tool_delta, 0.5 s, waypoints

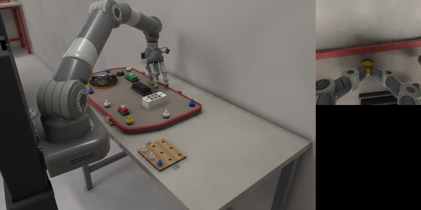R -35 592 1379, 1 100 -2, 45 -2 -89, 4, tips 0 -15 174, 30 96 176, 0 12 177, -30 95 176. Base. Camera 1516, -1 48 87, 100 2 0

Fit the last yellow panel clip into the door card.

R500501495500500500496t500520491i500499500m500467482r500500500 B500500500
